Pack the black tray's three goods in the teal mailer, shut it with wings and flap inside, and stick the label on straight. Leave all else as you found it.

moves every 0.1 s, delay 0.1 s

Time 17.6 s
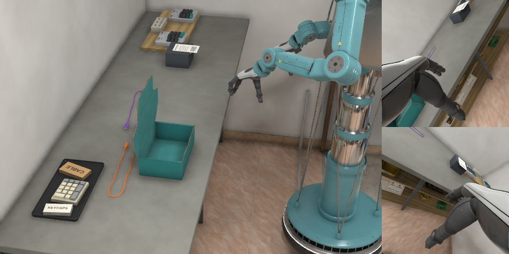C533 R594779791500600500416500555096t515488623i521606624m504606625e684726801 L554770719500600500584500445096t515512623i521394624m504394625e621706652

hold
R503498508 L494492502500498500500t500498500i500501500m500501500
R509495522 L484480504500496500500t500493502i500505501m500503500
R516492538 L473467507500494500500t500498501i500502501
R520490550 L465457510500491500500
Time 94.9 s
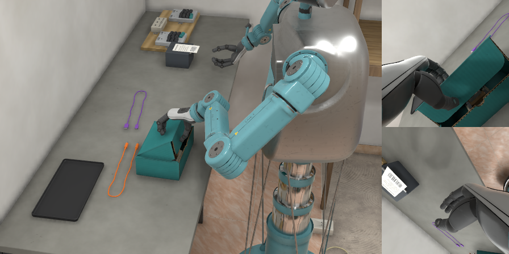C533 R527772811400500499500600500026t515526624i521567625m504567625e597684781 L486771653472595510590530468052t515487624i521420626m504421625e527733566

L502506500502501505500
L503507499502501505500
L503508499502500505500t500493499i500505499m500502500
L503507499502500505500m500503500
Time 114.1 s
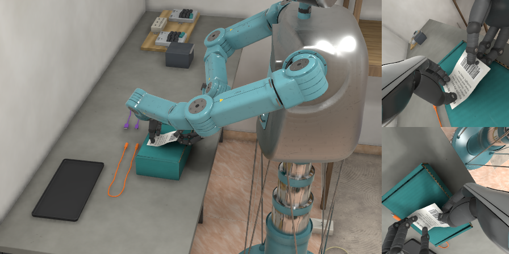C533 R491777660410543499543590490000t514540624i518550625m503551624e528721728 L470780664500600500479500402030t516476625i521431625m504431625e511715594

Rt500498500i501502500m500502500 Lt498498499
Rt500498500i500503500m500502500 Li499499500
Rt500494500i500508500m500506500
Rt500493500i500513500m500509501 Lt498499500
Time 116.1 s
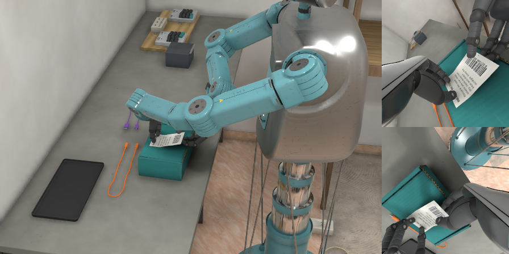C533 R497775659409542499542590489020t515530625i521564626m504567626e529723729 L470780664500600500479500402025t518473624i521433625m504431625e511715593

R515488531i501498500m500498500
R510484541m500495499 Lt498503500i500497501m500499501
R508482546 L500503499
R507482547m500497499 L501498499
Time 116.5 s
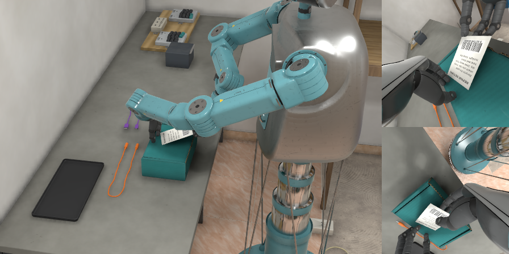C533 R503770673410543499543590489019t515530625i522563626m504566626e534717745 L470780664500600500479500402027t516474624i521432625m504431625e511715593

R507482546i500500499 L503493498t498503500
R507485540i499500499 L512491497t500501500e497497481
R506488531 L520494495
R503494517 L522501494
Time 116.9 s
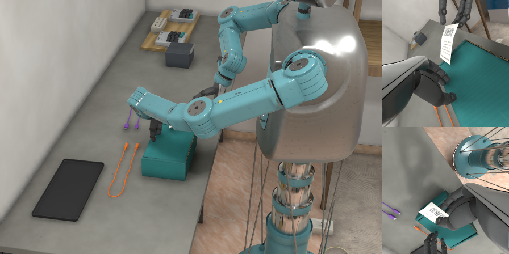C533 R506763692410543499543590489018t515530625i521562625m504564626e545708762 L473777663500600500479500402031t515476624i521431626m504431625e510715586

L519507495t500499500
R499500500 L511510498
Ri500501501 L503510499
L500506501
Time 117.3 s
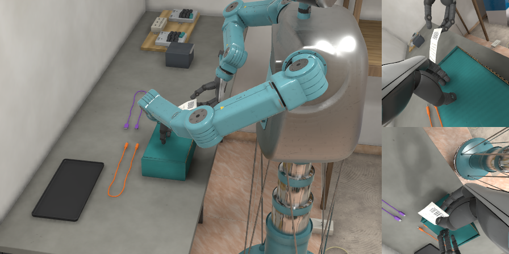C533 R506761694410543499543590489018t515530625i521563625m504564626e546707763 L480780661500600500479500402030t515476624i521431626m504431625e511717582

L500505500
hold
L500503500i500499499
L501498499
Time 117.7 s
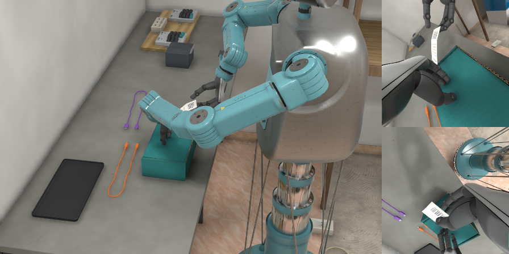C533 R506761694410543499542590489018t515530625i521564626m504564626e546707763 L480780662500600500479500402029t515476624i521432626m504432625e512717582

L503493499
L511491497
L520494495i500500501
L521501495
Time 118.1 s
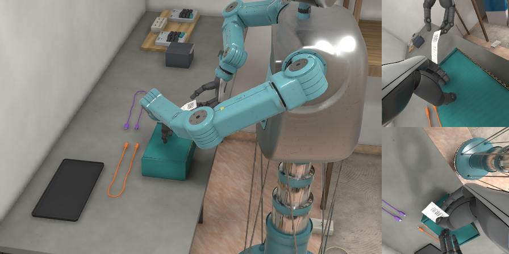C533 R506761695410543499543590489018t515530625i521564626m504564626e545707763 L482778661500600500479500402030t515476624i521431625m504431625e511717580

L518507496e503502488
Ri501499500 L511510498
Ri501499499 L504510500
L500507500
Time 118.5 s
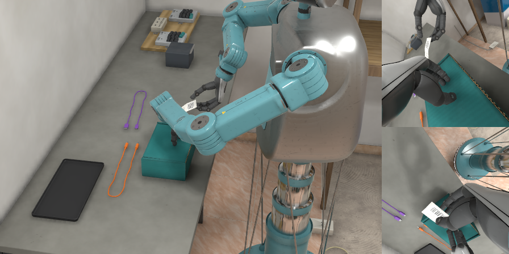C533 R506761694410543499542590489018t515530625i521563626m504564626e545707763 L489780660500600500479500402030t515476624i521431626m504431625e513718574

hold
hold
L500502499
L500491499
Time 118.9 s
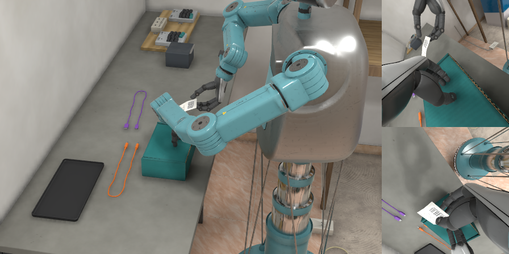C533 R506761694410543499542590489018t515530625i522563625m504564626e546707763 L489781660500600500479500402029t515476624i521431626m504431625e513718575

Ri499501501 L499479497
L497469490
L495468480
L493469468
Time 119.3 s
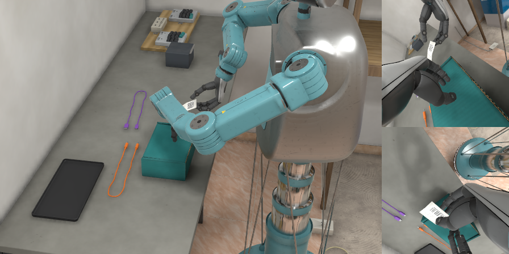C533 R506761695410543499542590489018t515530625i521564626m504564626e545707763 L489771657500600500479500402030t515476624i521431626m504431625e512713569

L491470459
L490472456e506481464
L490474458
L492478466
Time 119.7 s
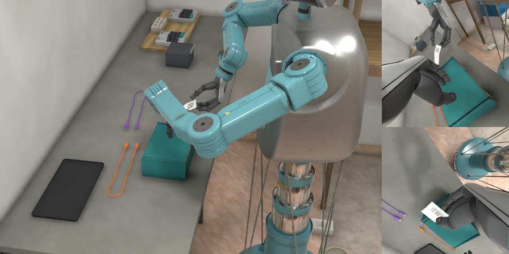C533 R506761694410543499542590489018t515530625i521564626m504564626e546707763 L485760642500600500479500402030t515476624i521431626m504431625e513708557

L495484475
L497491486
Ri500500499
hold
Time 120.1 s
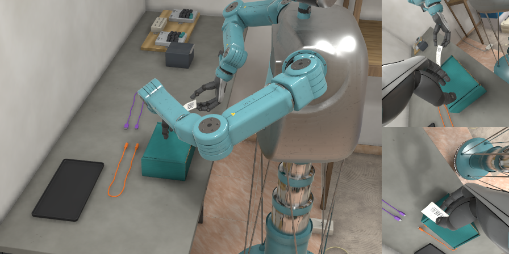C533 R506761694410543499542590489018t515530625i521564626m504564626e546707763 L483752630500600500479500402030t515476624i521431626m504431625e516704549

hold
hold
hold
hold
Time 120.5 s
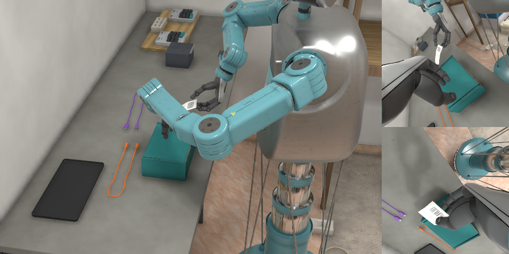C533 R506761694410543499542590489018t515530625i521563625m504564626e545707763 L483752630500600500479500402030t515476624i521431626m504431625e516704549

R496501489501501500500 L493511506
R492501477501503500500 L485522513500499500500
R489501472501503500500i501500501 L478533519500498500500
R489501472501503500500 L474539523500497500500
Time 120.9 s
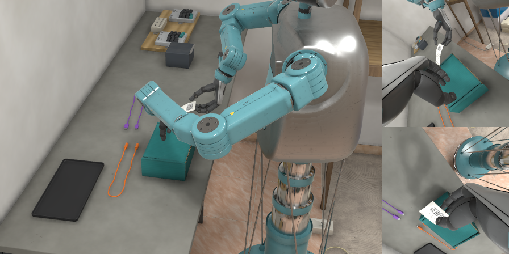C533 R505762690410543501542590489018t515530625i521563625m504564626e541710758 L480757633500600500479500402030t515476624i521431626m504431625e514706554

R490501473501503500500 L478534521
R490501473501503499500i500499500 L484524515500499501500
R490500472501503500500 L491512507
R490501471501503500500
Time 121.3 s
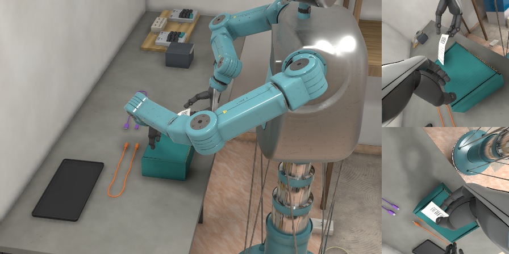C533 R500762678410543506542590489018t515530625i522563626m504564626e531714744 L471771641501600500482500402030t515476624i521431626m504431625e511712568

R490501472501503500500 L500500500
R490501473501503500500i499500500
R490501474501503500500
R492501476501503500500
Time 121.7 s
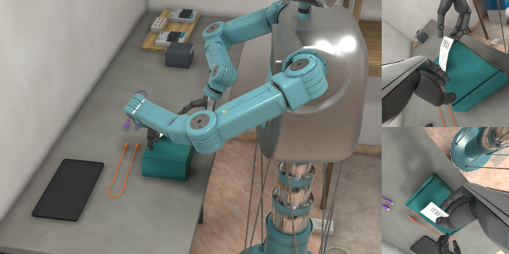C533 R496763666410543511542590489018t515530625i521563626m504564626e525717730 L470772642500600500482500402030t515476624i521431626m504431625e511713569

R495500485
L500500500
R500500500
hold
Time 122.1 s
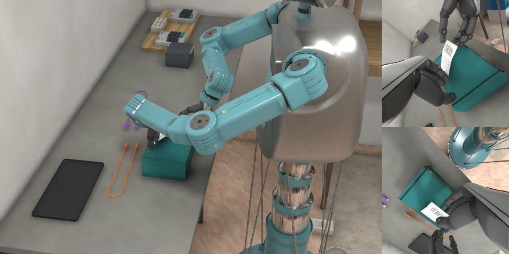C533 R493763660411543514541590488018t515530625i521563626m504564626e523717722 L470772641500600500482500402030t515476624i521431626m504431625e511713569

hold
hold
hold
R500503500501501500500
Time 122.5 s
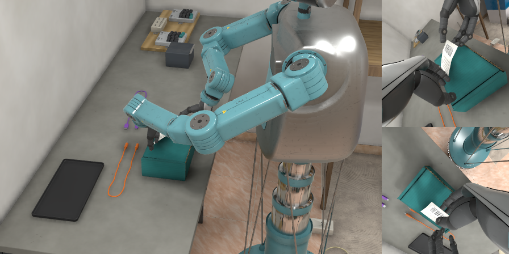C533 R493763660411543514541590488018t515530625i521563626m504564626e523717722 L470772642500600500482500402030t515476624i521431626m504431625e511713569

R500506499503503500500i501500500
R500507499503503500500
R500507499503503499500i501500500
R501509500i500500499
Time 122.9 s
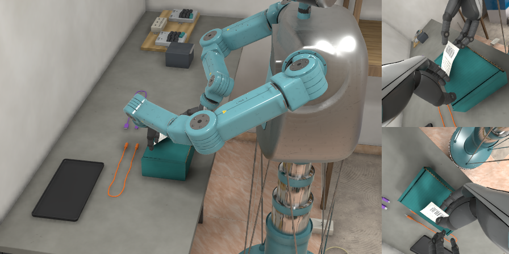C533 R493766660412542520541591490018t515530625i522563626m504564626e523719719 L470772641500600500482500402030t515476624i521431626m504431625e511713569

R502510499501501500500
R502510499
R503510499i500501500 L500500502
R503510500 L503501514
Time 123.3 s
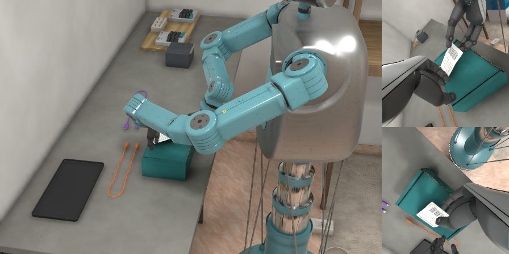C533 R494769659412542521541591491018t515530625i521563625m504564626e524720718 L470772642500600500482500402030t515476624i521431626m504431625e511713569

R503509500 L506502528e495499518
R503508500 L507502538e495499525
R502507499 L507503540e497500529
R501506499 L506507533
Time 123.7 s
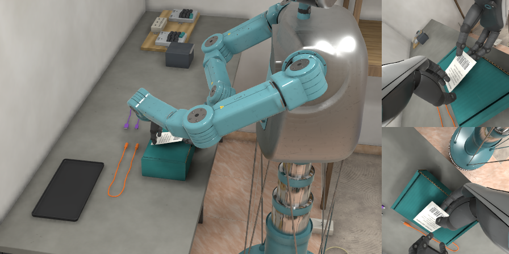C533 R495773659412542521541591491018t515530625i521563625m504564626e525722718 L472773654500600500482500402030t515476624i521431626m504431625e510713576

R501504500i499500501 L504510522
L503507511
hold
hold
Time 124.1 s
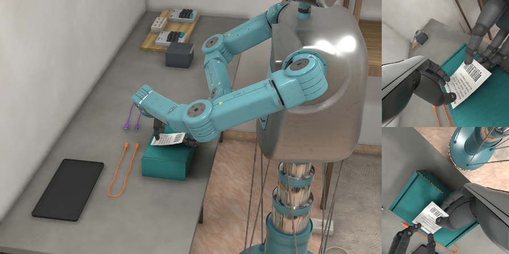C533 R496775659412542521541591491018t515530625i521564626m504564626e526723717 L474776662500600500482500402030t515476624i521431626m504431625e510714585

L500500500
R500500500 L500501500
Ri501500500 L500506500
L501510500
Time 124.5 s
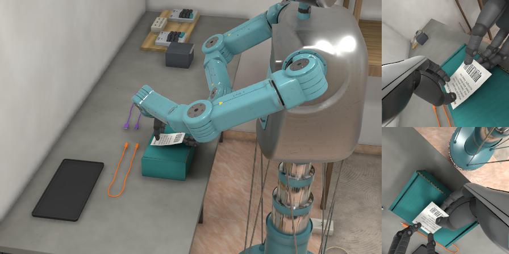C533 R496775659412542521541591491018t515530625i521563626m504564626e526723717 L474777662500600500482500402030t515476624i521431626m504431625e510714585

L501510500
L500509499
L500507499
L500505500
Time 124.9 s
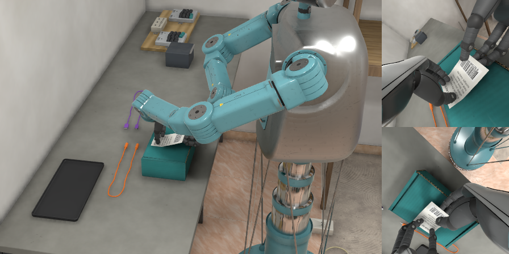C533 R496774659412542521541591491018t515530625i521563626m504564626e526723717 L474780662500600500482500402030t515476624i521431626m504431625e511716586

L500506500
hold
L500507499
Ri499500499
hold
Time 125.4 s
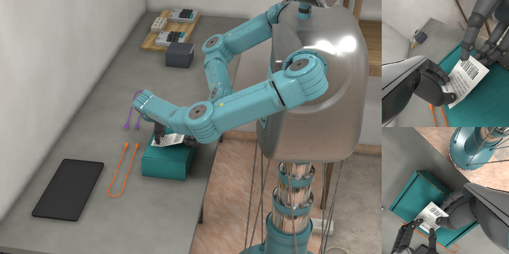C533 R496774659412542521541591491018t515530625i522564626m504564626e526723717 L474780662500600500482500402030t515476624i521431626m504431625e511716586

hold
Li500498500
R501500500 Lm499498501
R502500500i501500501
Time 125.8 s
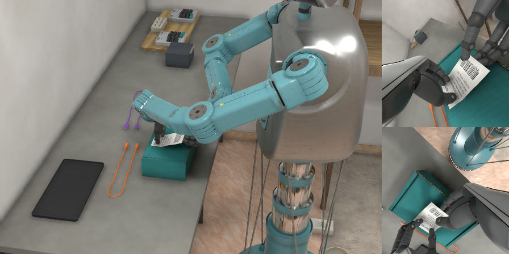C533 R496774659412542521541591491018t515530625i521563625m504564626e526723717 L474780663500600500482500402030t515476624i521432625m504431625e511716586

R503500500
R504500499 Lt500499501
R504501499 Li501499500
R504501499 Lt500498501
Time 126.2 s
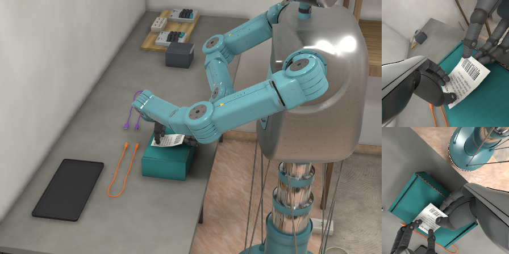C533 R497774659412542521541591491018t515530625i521564626m504564626e526723717 L474780663500600500482500402030t515476624i521431625m504431625e511716586

R504500499 Lt500499500m500498501
R504500500 Li500501500
R504500500 Li499501500
R504500500
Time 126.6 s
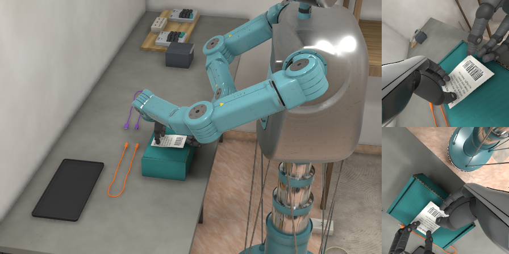C533 R499774658412542521541591491018t515530625i522564626m504564626e526724717 L474780662500600500482500402030t516476625i522430625m504431625e511716586

R505500499
R505501499 Lm501497501
R505501499
R505500499 Lt499499500
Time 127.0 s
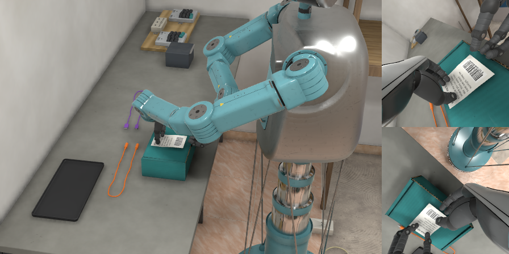C533 R502774658412542521541591491018t515530625i522564626m504564626e527725716 L474780662500600500482500402030t516476625i521431625m504431625e511716586

hold
Lt498499499
hold
hold
